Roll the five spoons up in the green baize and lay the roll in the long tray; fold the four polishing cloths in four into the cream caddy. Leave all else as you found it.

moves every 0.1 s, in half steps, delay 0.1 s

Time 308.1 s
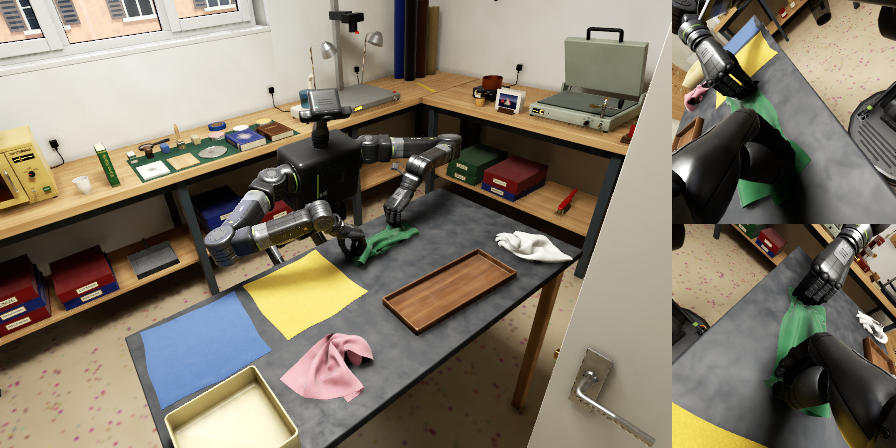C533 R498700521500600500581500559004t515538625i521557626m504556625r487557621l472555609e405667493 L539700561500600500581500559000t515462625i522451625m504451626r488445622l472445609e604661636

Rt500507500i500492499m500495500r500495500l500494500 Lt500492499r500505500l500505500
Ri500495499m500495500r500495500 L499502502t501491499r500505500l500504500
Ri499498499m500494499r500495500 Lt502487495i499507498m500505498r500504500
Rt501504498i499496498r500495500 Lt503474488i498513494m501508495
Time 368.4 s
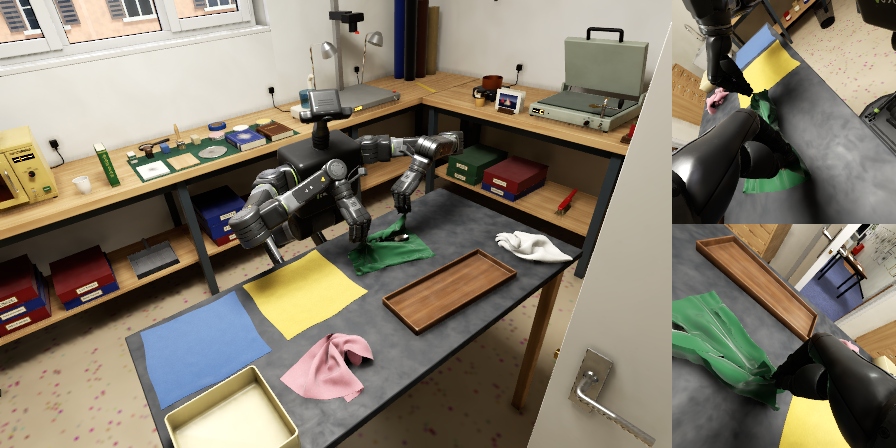C533 R508679512500600500559500419000t514545625i522551626m504547625r487547622l472549609e429648489 L545679553499600500581500559000t512449621i521456624m501447626r488453622l472451610e604654628

R496488500 L509482493
R496488500 L509482493
R496488500 L507482492
R495488502 L507482494
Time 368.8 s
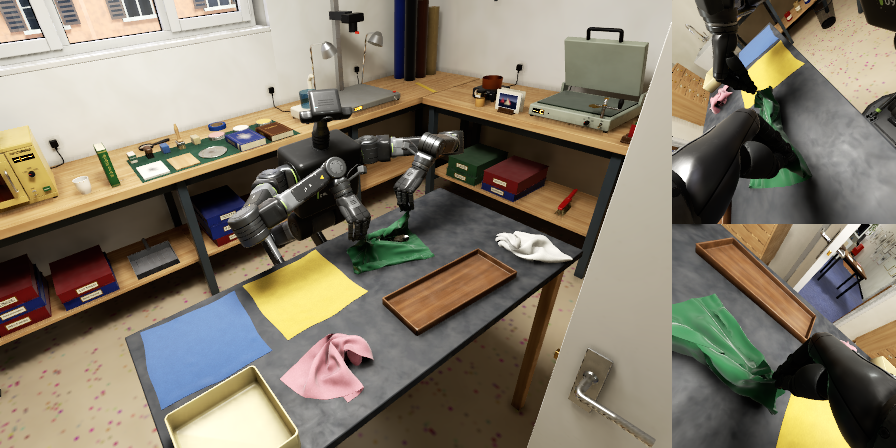C533 R508678512500600500559500419000t514545625i522551626m504547625r487547622l472549609e429647489 L547676551499600500581500559000t512449621i521456624m501447626r488453622l472451610e604653627

R495488502 L508484495
R497488501 L508484495
R497490501 L507486494
R497492501 L503488497
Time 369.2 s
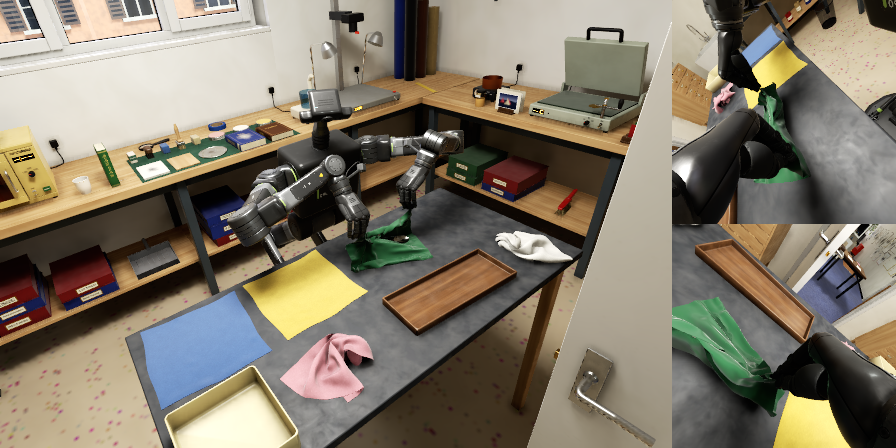C533 R507676512500600500559500419000t514545625i522551626m504547625r487547622l472549609e429646489 L549673549499600500581500559000t512449621i521456624m501447626r488453622l472451610e604652625

L503492499
hold
hold
hold
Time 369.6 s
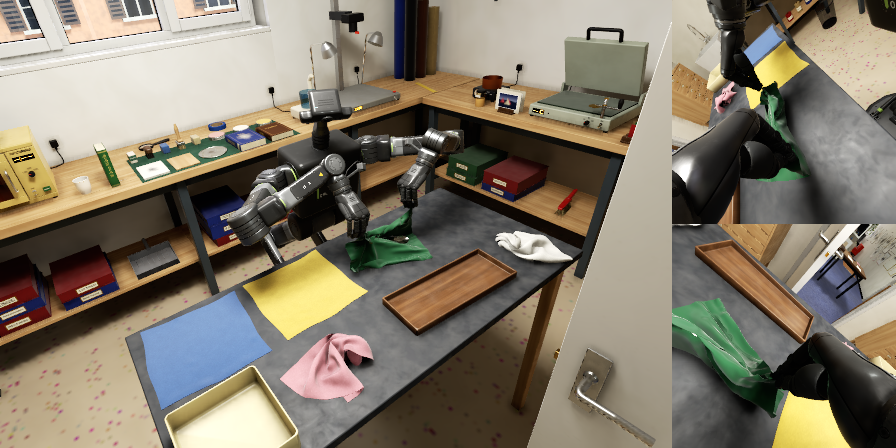C533 R507675512500600500559500419000t514545625i522551626m504547625r487547622l472549609e428646489 L550673549499600500581500559000t512449621i521456624m501447626r488453622l472451610e604652625

hold
hold
hold
L497500503
R499500502 L496502505
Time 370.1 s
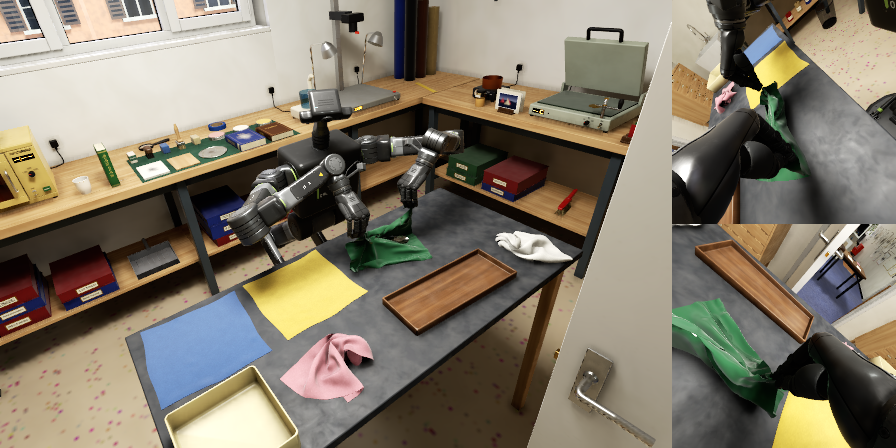C533 R507675512500600500559500419000t514545625i522551626m504547625r487547622l472549609e428646489 L550673549499600500581500559000t512449621i521456624m501447626r488453622l472451610e604652625

R500504500 L495508509
R500508500 L491512512
R498510499 L488516515e501502513
R498512499 L487518517
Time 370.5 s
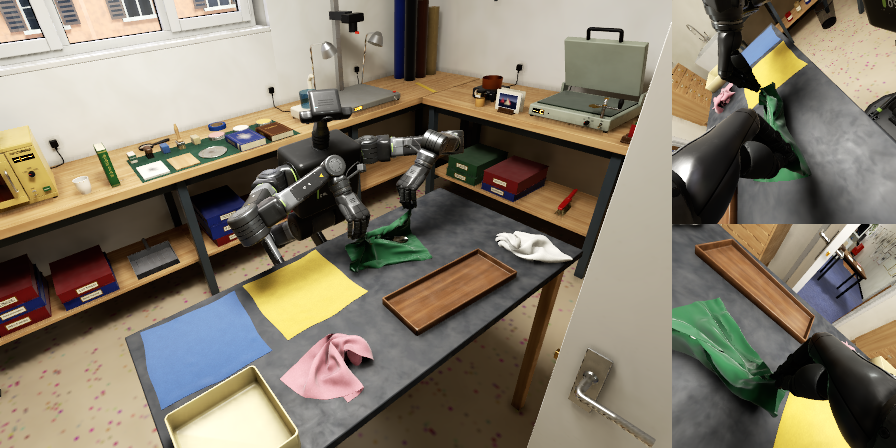C533 R507676512500600500559500419000t514545625i522551626m504547625r487547622l472549609e428647489 L549674550499600500581500559000t512449621i521456624m501447626r488453622l472451610e604653626

R500512500 L487520518
R501514498 L487522518
R501512498 L487520517
R501512498 L487520517
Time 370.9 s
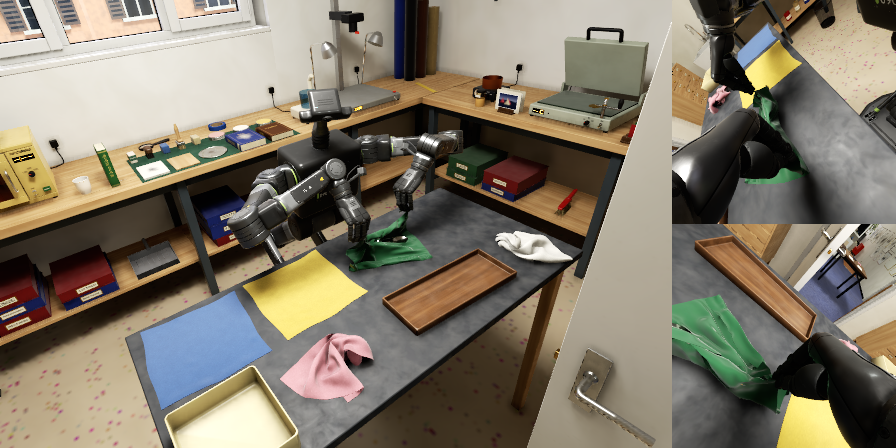C533 R507679511500600500559500419000t514545625i522551626m504547625r487547622l472549609e428649489 L547679553500600500581500559000t512449621i521456624m501447626r488453622l472451610e604654629

R500512500 L487520517
R500514500 L487520517
R501512498 L487520517
R501512498 L485522516
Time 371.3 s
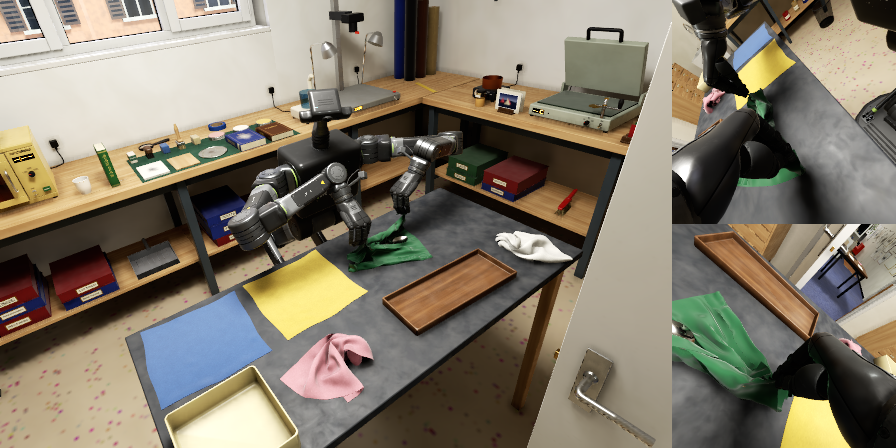C533 R508682511500600500559500419000t514545625i522551626m504547625r487547622l472549609e428650489 L544683556500600500581500559000t512449621i521456624m501447626r488453622l472451610e604656632

R498512499 L486522514
R498514499 L487522517
R501514498 L487520517
R501512498 L488520515
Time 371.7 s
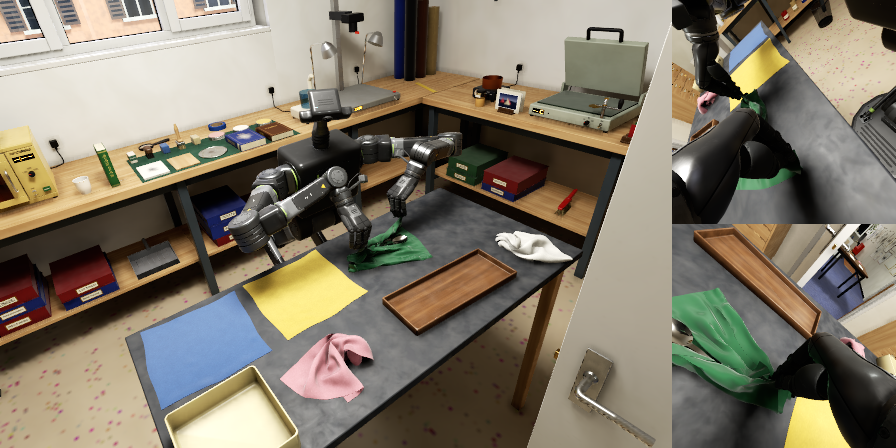C533 R508685510500600500559500419000t514545625i522551626m504547625r487547622l472549609e428652489 L542688559500600500581500559000t512449621i521456624m501447626r488453622l472451610e604658634

R501512498 L487522512
R500514500 L489522513
R500514500 L489522511
R500514500e498502499 L492520510
